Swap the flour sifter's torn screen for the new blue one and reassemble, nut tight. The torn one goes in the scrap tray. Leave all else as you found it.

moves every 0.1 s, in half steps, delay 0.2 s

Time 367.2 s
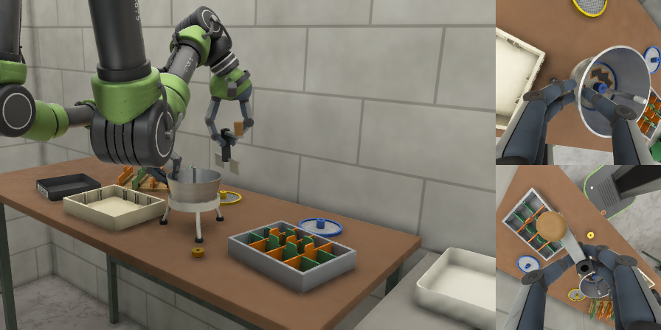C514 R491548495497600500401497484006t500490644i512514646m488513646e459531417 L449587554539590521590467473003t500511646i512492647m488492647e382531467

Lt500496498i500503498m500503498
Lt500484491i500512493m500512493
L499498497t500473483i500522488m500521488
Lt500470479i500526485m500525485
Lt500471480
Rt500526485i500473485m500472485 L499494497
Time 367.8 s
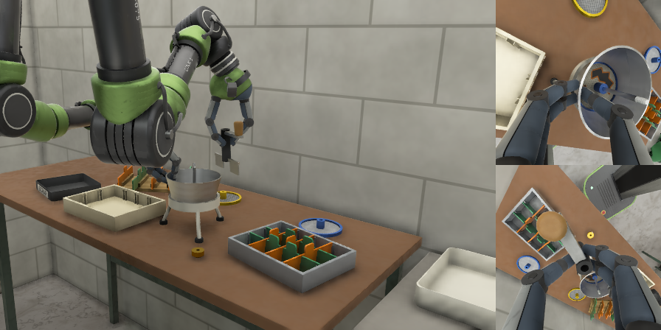C514 R491548495497600500401497484006t500490644i512514646m488513646e459531417 L449587554539590521590467473000t500507644i512494646m488494646e382531467

L499482497m500525486
L499468497
L499446497500498500500
L499428497
L499410497
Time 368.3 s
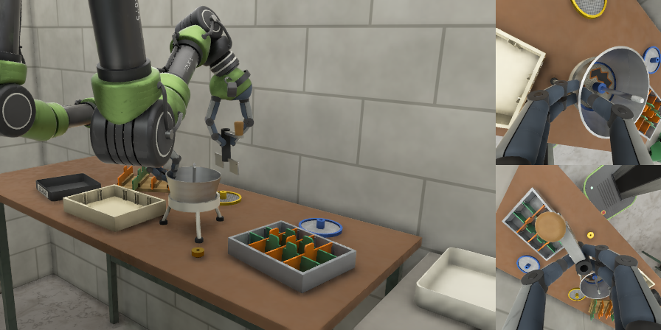C514 R491548495497600500401497484006t500490644i512513645m488513646e459531417 L449583554538590521591468473000t500508644i512495646m488494646e382531467

L499402497
L499406497
L499416497
L499436497
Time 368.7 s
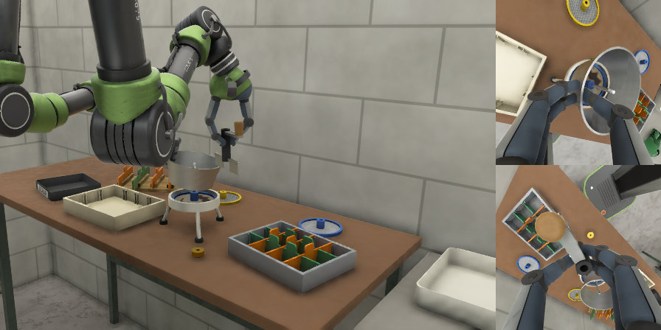C514 R491548495497600500401497484006t500490644i512513645m488513646e459531417 L449567554538590521591468473000t500508644i512495646m488494646e382531467

L499454497
L499474497
hold
hold
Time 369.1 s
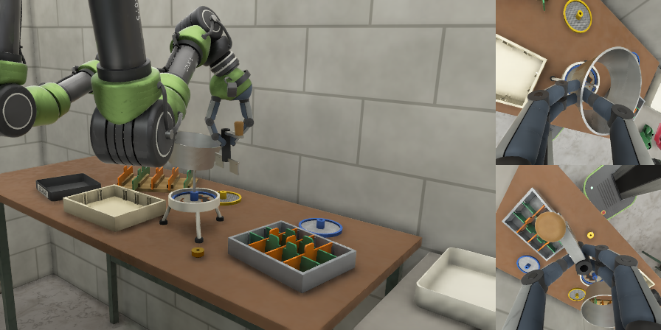C514 R491548495497600500401497484006t500490644i512513645m488513646e459531417 L449559554538590521591468473000t500508644i512495646m488494646e382531468

hold
L511496505
L526494515500502496500
L543492530
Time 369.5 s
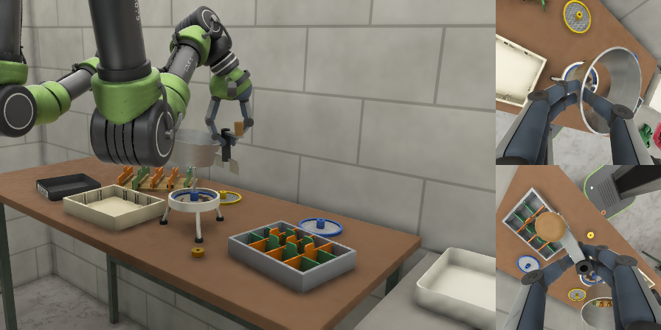C514 R491548495497600500401497484006t500490644i512513645m488513646e459531417 L449558554538590521591468473000t500508644i512495646m488494646e382531468

L558494542498502495500
L574506554497500492500
L585520559497500492500
L585544559498500490500
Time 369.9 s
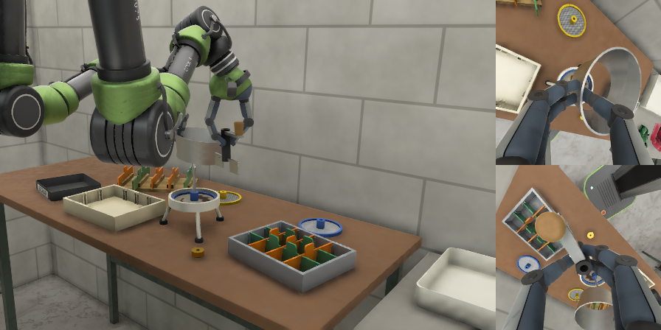C514 R491548495497600500401497484006t500490644i512513645m488513646e459531417 L457558560540590520590466473000t500508644i512495646m488494646e386533478

L579564557498502490500
L571582550498502490500
L565592545497500492500
L561598543497500492500
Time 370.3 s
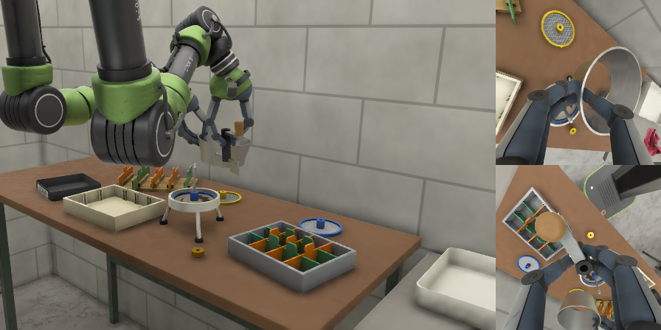C514 R491548495497600500401497484006t500490644i512513645m488513646e459531417 L472566571544588518588462473000t500508644i512495646m488494646e392533491

L558598542497500492500
L553596537499500493500
L547590532499500493500
L536578527499500493500
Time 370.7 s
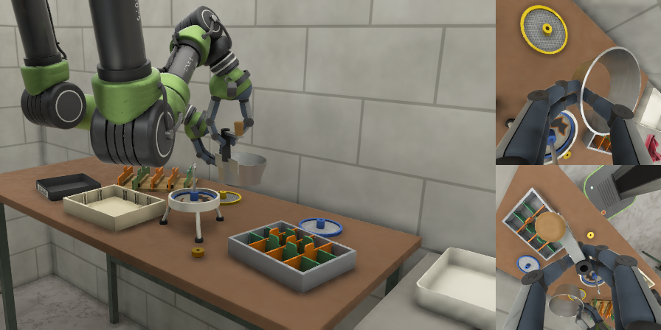C514 R491548495497600500401497484006t500490644i512513645m488513646e459531417 L484586580548586516586457473000t500508644i512495646m488494646e399531502

L526564519
L515548510500500496500
L509536504
L504530500
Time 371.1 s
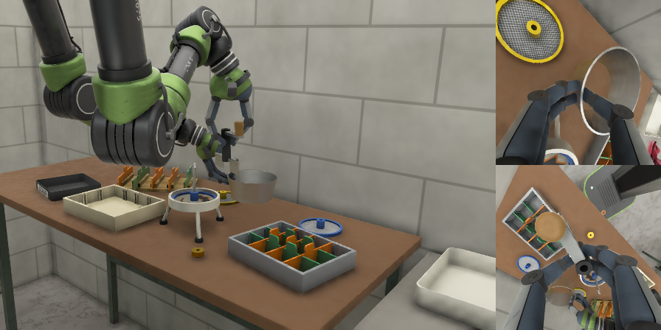C514 R491548495497600500401497484006t500490644i512513645m488513646e459531417 L490598584550585515585455473000t500508644i512495646m488494646e405528512

L503526499
L499528497
L499526497
L499526497
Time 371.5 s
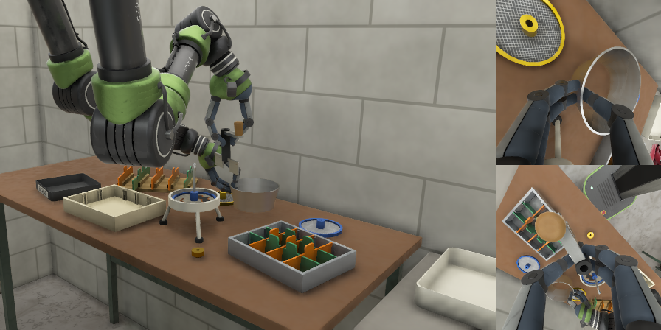C514 R491548495497600500401497484006t500490644i512513645m488513646e459531417 L491604585551585515585454473000t500508644i512495646m488494646e407526515

L499522497
L499512497
L499502497
Rt500526486i500472485m500472484
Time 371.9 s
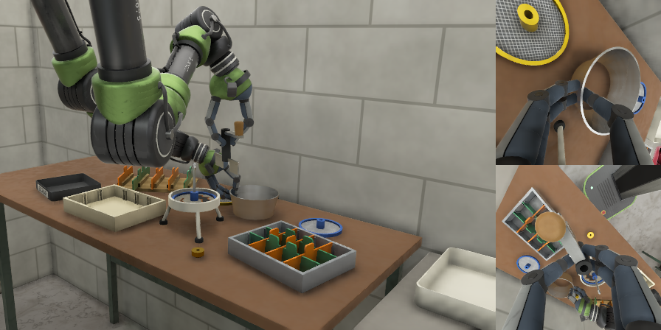C514 R491548495497600500401497484006t500490644i512513645m488513646e459531417 L491609585551585515585454473000t500508644i512495646m488494646e409525518

hold
hold
hold
L499498497t500477486i500518490m500519490
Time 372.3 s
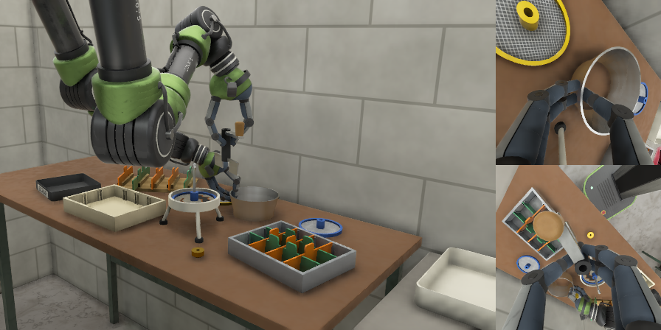C514 R491548495497600500401497484006t500489645i512513645m488512645e459531417 L491609585551585516585454473000t500508644i512495646m488494646e409525518

Lt500492496i500507497m500507497
L499496497t500501500i500499500m500499500
Lt500502500i500498500m500498500
Lt500502500i500497500m500497500
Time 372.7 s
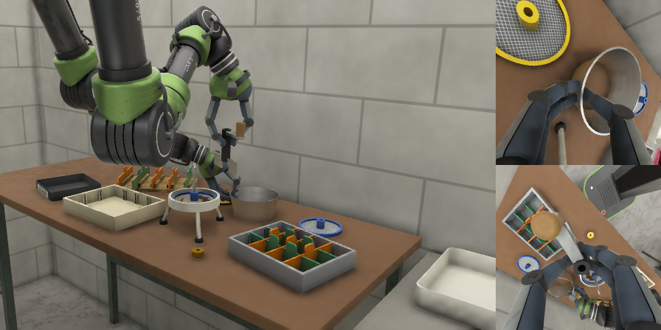C514 R491548495497600500401497484006t500489645i512513645m488512645e459531417 L491609585551585515585454473000t500510645i512494646m488494646e409525518

L500494496t500503500i500496500m500496500
L500482496t500509500i500489500m500490500
L500464496t500505500i500494500m500494500
L498440495t500510501i500489501m500489501
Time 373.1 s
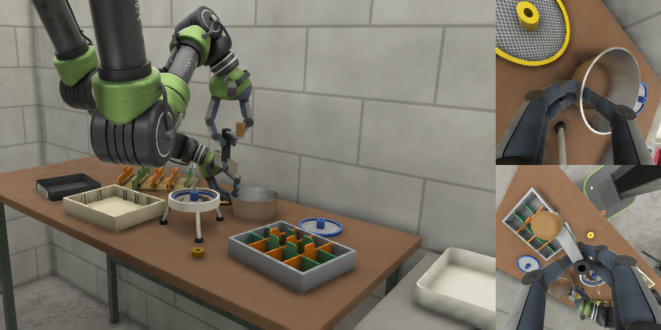C514 R491548495497600500401497484006t500489645i512513645m488512645e459531417 L491609585551585515585454473006t500513645i512490646m488490646e409525518

L494420490499500502500t500506501
Rt500528484i500474485m500474485 L484408474497500512500
L475402456495498524500t500502500i500497500
L462402437492498534500m500499500
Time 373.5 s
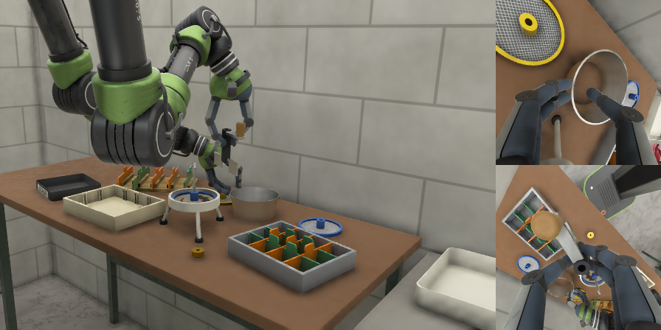C514 R491548495497600500401497484006t500489645i512513645m488512645e459531417 L490597584549586515585455474027t500523646i512479647m488478647e404528510

L453404423491496540500
L448406416490496544500
L446410415490496544500
L447420414490496544500
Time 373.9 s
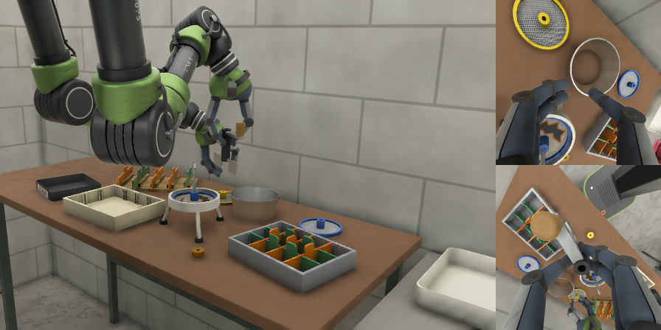C514 R491548495497600500401497484006t500489645i512512645m488512645e459531417 L483582573532594512593471476029t500524646i512478647m488477647e399532499

L447434414489496541500
L452452421490496539500
L457470432490496533500
L467486448492498525500
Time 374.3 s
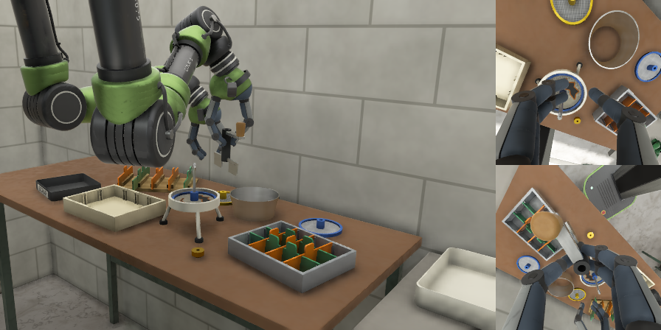C514 R491548495497600500401497484006t500489645i512512645m488512645e459531417 L472568557504600506598497480030t500524646i512477647m488477647e397532494

L478494463494498517500
L488498479497500510500
hold
hold
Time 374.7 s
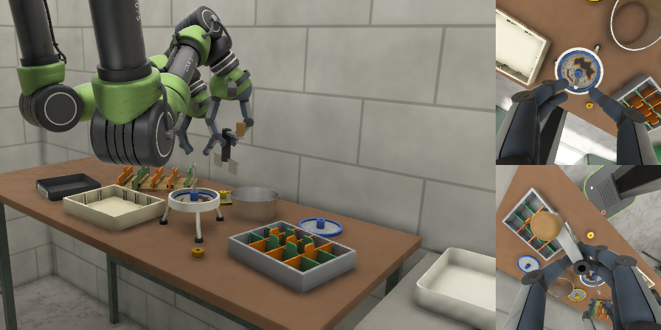C514 R491548495497600500401497484006t500489645i512512645m488512645e459531417 L468566550492600502598508482030t500524646i512477647m488477647e396533493

hold
L499510497
L497526496
L497546496
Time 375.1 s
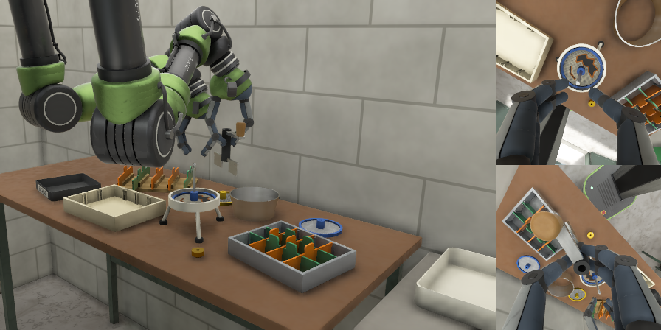C514 R491548495497600500401497484006t500489645i512512645m488512645e459531417 L467567550491600502598509481030t500524646i512477647m488477647e396533493

L497560496
L499568497500500500500
L499572497
L499574497
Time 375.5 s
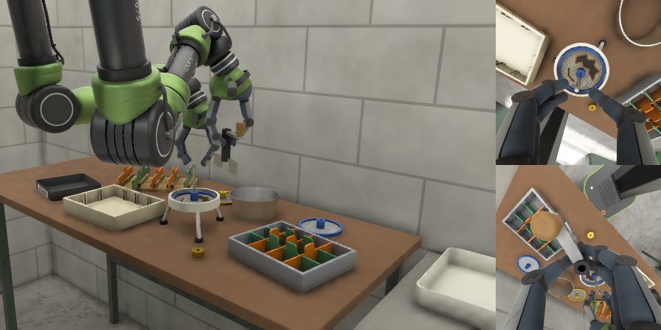C514 R491548495497600500401497484006t500489645i512512645m488512645e459531417 L467578549491600502598510481030t500524646i512477647m488477647e395533491

L499574497
L499566497
L499554497t500496500i500504500m500505500
L499542497t500491500i500508500m500508500
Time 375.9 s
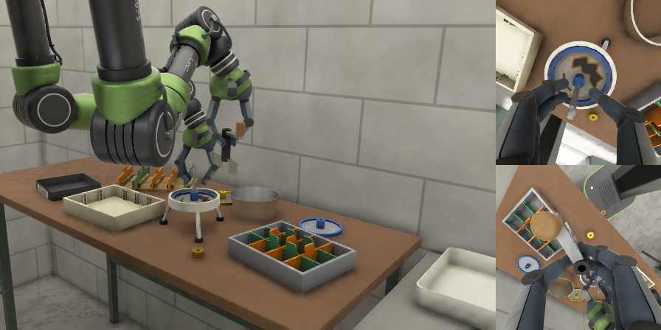C514 R491548495497600500401497484006t500489645i512512645m488512645e459531417 L467590549490600502598510481030t500524646i512477647m488477647e394533491

L499530497t500491497i500507498m500507498
L499516497t500498500i500503500m500503500
L499506497t500497499i500503499m500503499
Lt500485494i500512496m500513496
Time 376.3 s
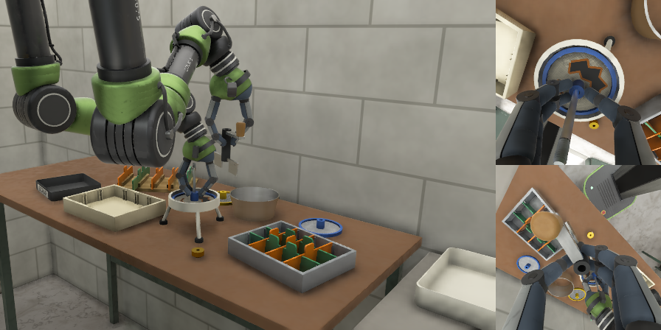C514 R491548495497600500401497484006t500489645i512512645m488512645e459531417 L467596549491600502598510481016t500517644i512483646m488484646e394533491

Rm500474486 Lt500473485i500522490m500522490
Lt500469482i500525488m500526487
L499496497t500471483
L499484497t500472484
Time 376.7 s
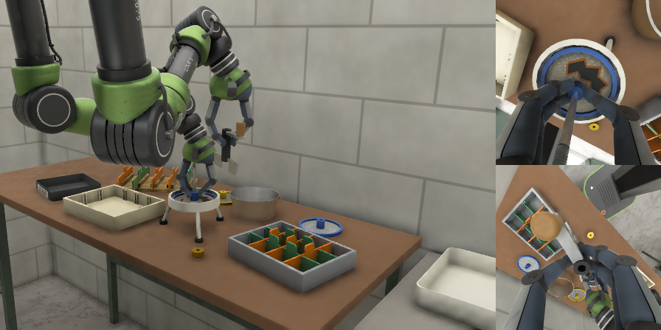C514 R491548495497600500401497484006t500489645i512512645m488512645e459531417 L467596549491600502598510481010t500513643i512486645m488486646e394533491

L499468497
R499498497 L501448498t500473484
L499436497
L499428497
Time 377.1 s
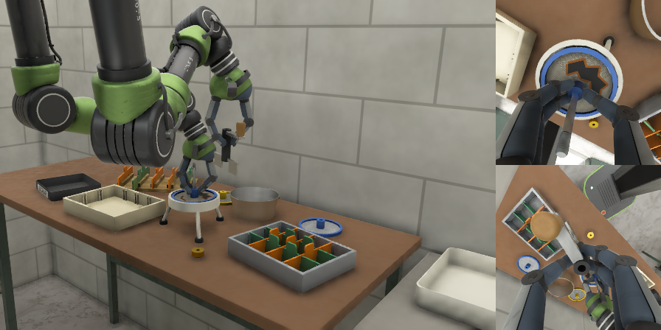C514 R491548495497600500401497484006t500489645i512512645m488512645e459531417 L467592549491600502598509481010t500513643i512486645m488486646e394533490

L499426497
L499424497
L499426497
L499426497
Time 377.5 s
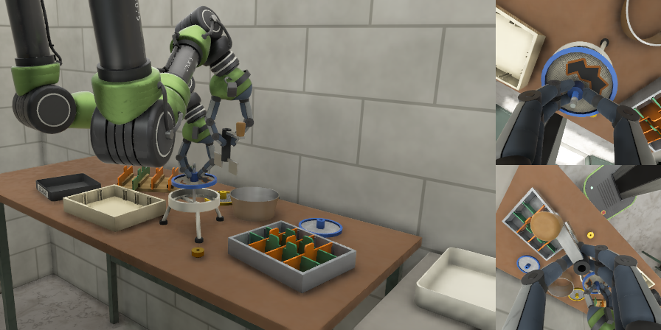C514 R491548495497600500401497484006t500489645i512512645m488512645e459531417 L467578549491600502598509481010t500513643i512486645m488486646e394533491

L500430500
L500442500
L499456497
L499476497
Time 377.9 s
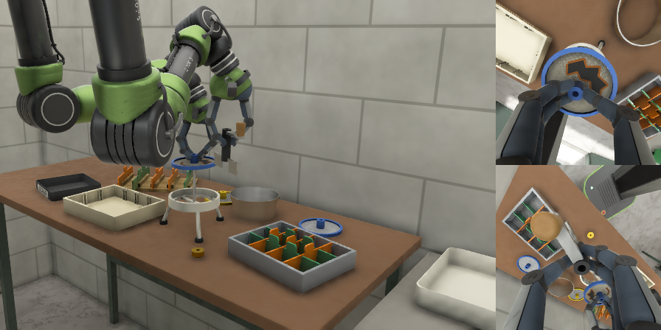C514 R491548495497600500401497484006t500489645i512512645m488512645e459531417 L467566549491600502598509481010t500513643i512486645m488486646e396533493

L499488497
L499496497
hold
hold
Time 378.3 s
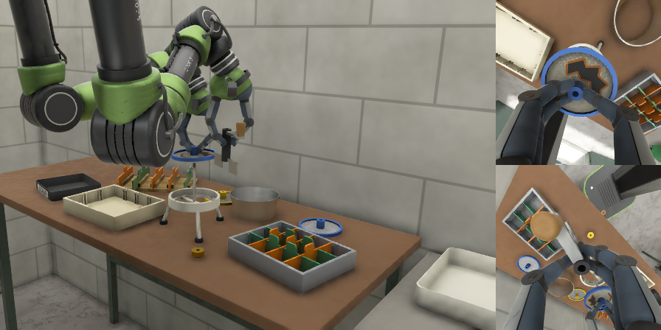C514 R491548495497600500401497484006t500489645i512512645m488512645e459531417 L467564549491600502598509481010t500513643i512486645m488486646e396532493

L486498506500496500500t500474485i500524488
L469498518500492500500
L447498532499486502500
L428498543499482502500
L408504555499476502500
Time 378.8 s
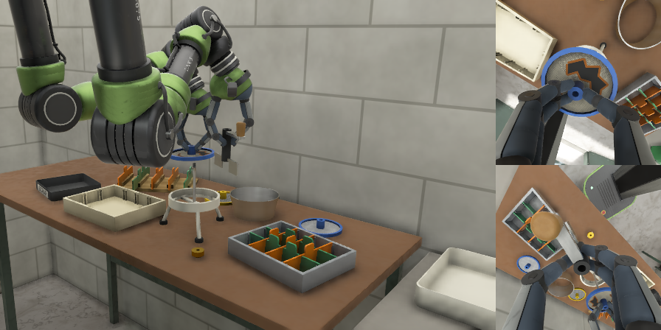C514 R491548495497600500401497484006t500489645i512512645m488512645e459531417 L463564552491600501598509485010t500513643i512486645m488486646e395533493

L395512564500472500500m500526486
L388522570500470500500
L386530569501470503500
L386536569501470503500
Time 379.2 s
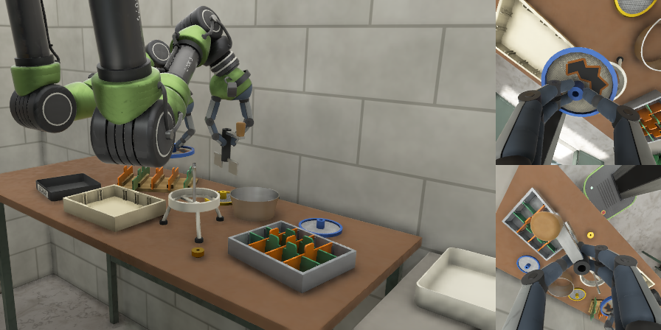C514 R491548495497600500401497484006t500489645i512512645m488512645e459531417 L443567565491600498600509503010t500513643i512486645m488486646e392533491

L388540570501470503500
L388542570501468503500
L388542570501468503500
Rt500528483m500475487 L389542568501470503500
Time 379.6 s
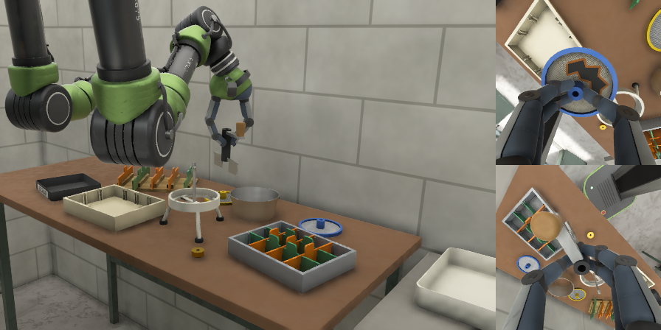C514 R491548495497600500401497484006t500489645i512512645m488512645e459531417 L426573576490599497598510519010t500513643i512486645m488486646e391533493

L390540571501470503500
L389540568501470503500
L388540570501470503500
L389542568501470503500
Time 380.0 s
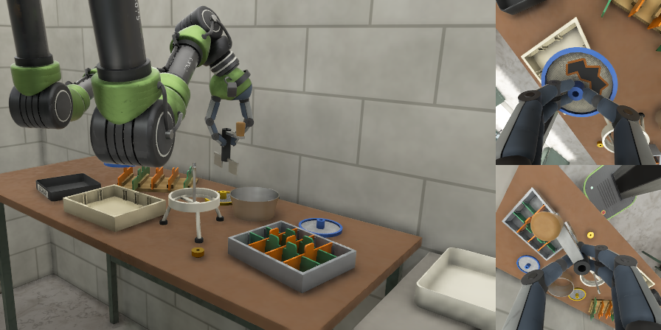C514 R491548495497600500401497484006t500489645i512512645m488512645e459531417 L406581588490599494592511537010t500513643i512486645m488486646e390532499

L390540571501468503500t500474486
L388540570501468503500
L388540570501470503500
L389540568501470503500
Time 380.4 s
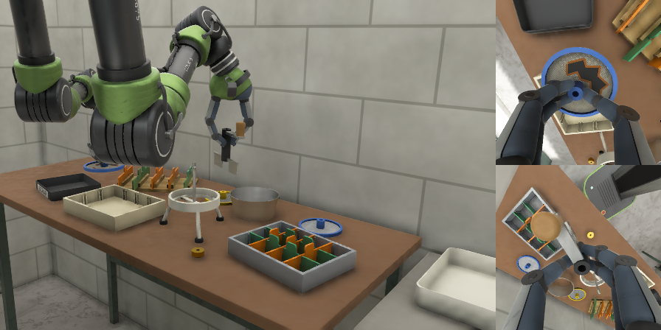C514 R491548495497600500401497484006t500489645i512512645m488512645e459531417 L387589601491599492583512554010t500513643i512486645m488486646e386530510

L390540569501470503500
L390542569501470503500
L394544566501470503500
L415556552501476503500
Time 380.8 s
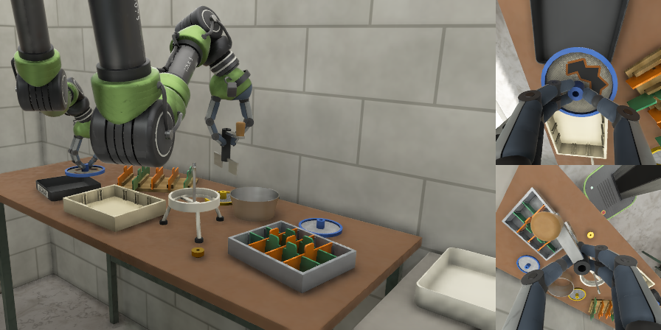C514 R491548495497600500401497484006t500489645i512512645m488512645e459531417 L367597613492599490572513568010t500513643i512486645m488486646e379524524

L440566535502484501500
L470568516
L488558505502498501500
L499544497
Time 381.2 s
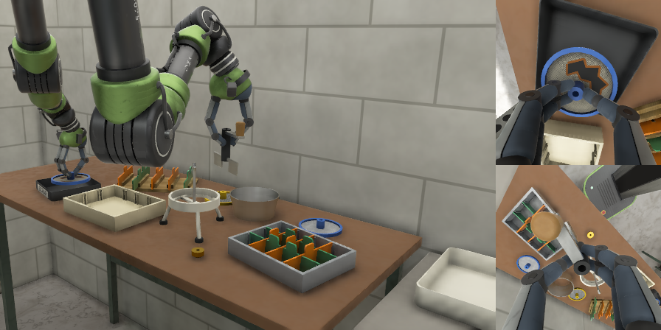C514 R491548495497600500401497484006t500489645i512512645m488512645e459531417 L355608621493599488563514576010t500513643i512486645m488486646e372515538

L502532496
L502524492
L502522492t500472484m500525490
L502522492
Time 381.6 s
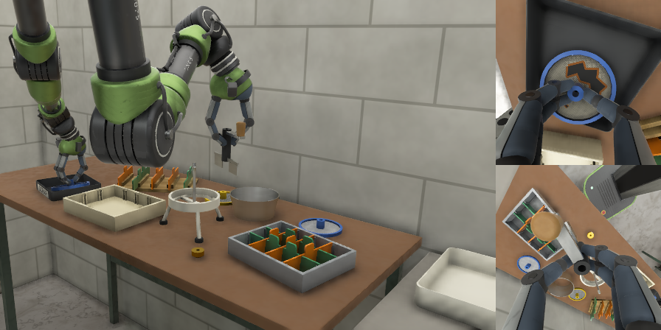C514 R491548494497600500401497484006t500489645i512512645m488512645e459531417 L354612622492599489563513576010t500513643i512486645m488485644e370509545

hold
hold
L502510492
L501500494
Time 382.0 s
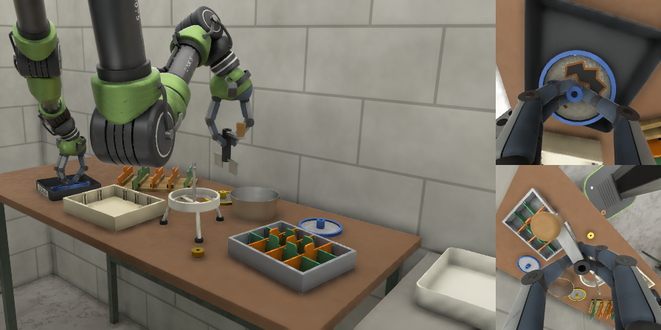C514 R491548495497600500401497484006t500489645i512512645m488512645e459531417 L354612622492599489563514576009t500511641i512485645m488484645e370509546

L499494497502500501500
L496492503505500504500
L495490506509500509500
L495490506513500511500
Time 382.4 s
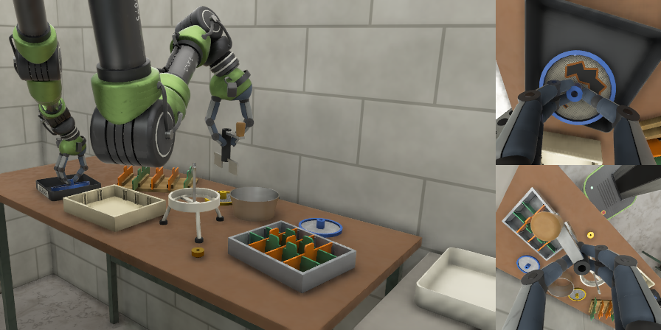C514 R491548496497600500401497484006t500489645i512512645m488512645e459531417 L354612623491599489563514576009t500511642i512485646m488484646e370511543

L495490506513500511500
L496494505509500509500
L496496503
hold
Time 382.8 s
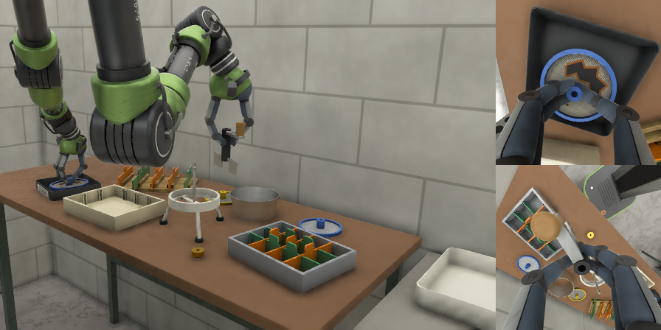C514 R491548495497600500401497484006t500489645i512512645m488512645e459531417 L353611625485599496562513577009t500511642i512485646m488485647e373515539

hold
Lt500474485m500526487
hold
hold
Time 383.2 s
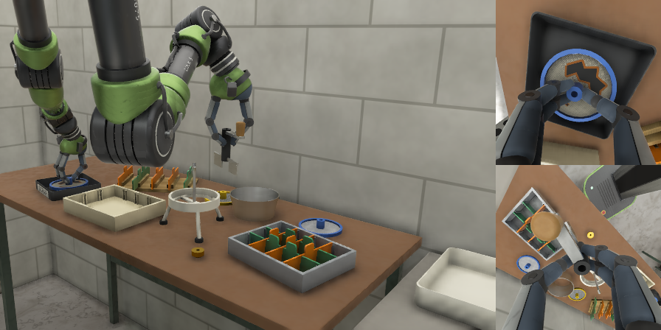C514 R491548495497600500401497484006t500489645i512512645m488512645e459531417 L353611625484599496562513577009t500511642i512485646m488485646e373515539

hold
L500496496
L500496496
hold
hold
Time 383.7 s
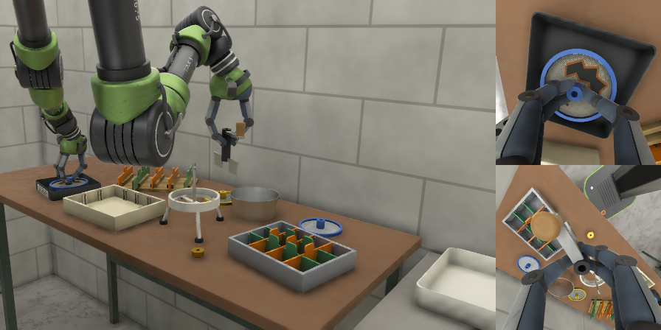C514 R491548495497600500401497484006t500489645i512512645m488512645e459531417 L353611625484599496562513577009t500511642i512485646m488485646e373515539

hold
L502506496501500503500
L502516496504500506500
L502524496
L502522496
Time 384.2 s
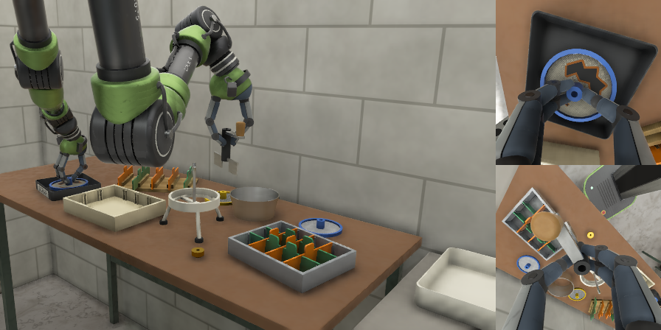C514 R491548495497600500401497484006t500489645i512512645m488512645e459531417 L353612625483598497562513577009t500511642i512485646m488485646e373515539

hold
L500504496
hold
hold
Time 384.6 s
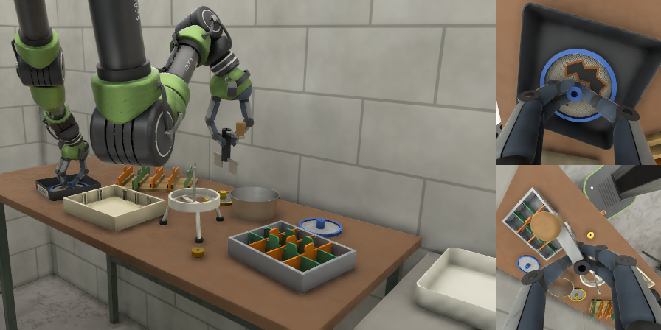C514 R491548495497600500401497484006t500489645i512512645m488512645e459531417 L353616625481598498562514578009t500511642i512485646m488485646e373514541

Lt500480490i500519492m500521491
L499498497t500493497i500507498m500507497
Lt500501500i500499500m500499500
Lt500502500i500498500m500498500
Lt500503500i500497500m500497500
L500494496t500503500i500497500m500497500
L501480498t500508502i500494500m500494500
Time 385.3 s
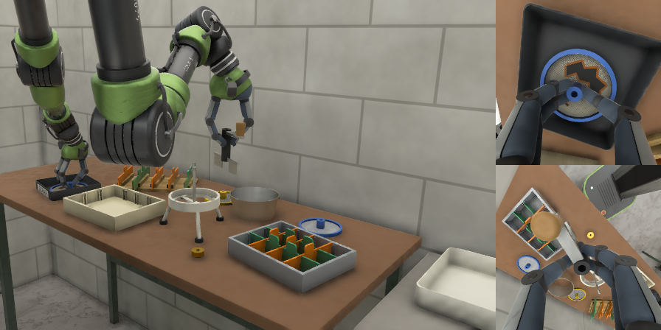C514 R491548495497600500401497484006t500489645i512512645m488512645e459531417 L353616625481598498562514578016t500514642i512482646m488481647e373513541

L502462496i500496500m500496500
L507440495t500505502
L519426489t500503501
L549428482498510499500t500502501
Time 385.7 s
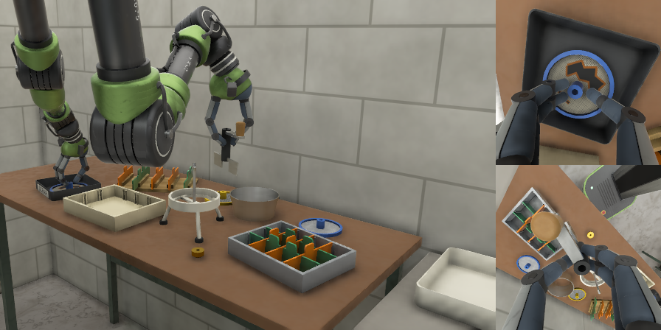C514 R491548495497600500401497484006t500489645i512512645m488512645e459531417 L353611625481598498562513578027t500522644i512477646m488477647e374517536

L580442473496518498500
L609458464496526498500t500501501
L621468462496528498500
L627476460497528496500
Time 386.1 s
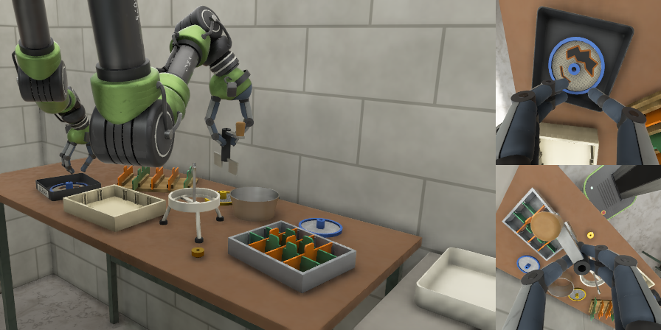C514 R491548495497600500401497484006t500489645i512512645m488512645e459531417 L365600621482598498568514572030t500524645i512477646m488477647e380523526

L627478460495528496500
L628484458495528496500
L627486460495528496500
L627494460495528496500
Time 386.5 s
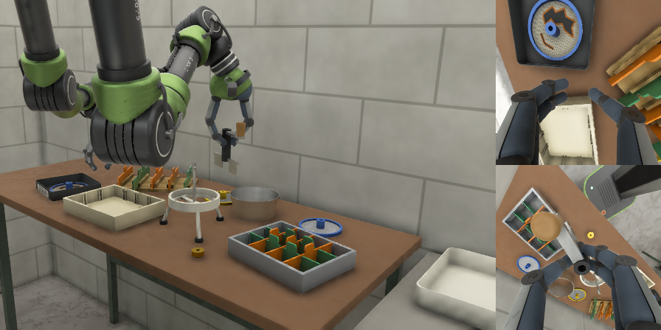C514 R491548495497600500401497484006t500489645i512512645m488512645e459531417 L388596614483599499580514559030t500524646i512477646m488477647e387527519

L627498460496528494500
L629500461496528494500
L628502458497526496500
L628502458497526496500
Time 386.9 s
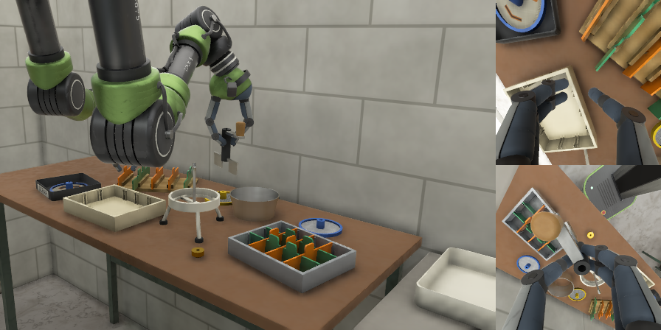C514 R491548495497600500401497484006t500489645i512512645m488512645e459531417 L410596608485599500589513544030t500524646i512477646m488477647e392528515

L628504458497528496500
L629502461496528494500
Rt500529483m500476488 L629502461496528494500
L624504461496526494500
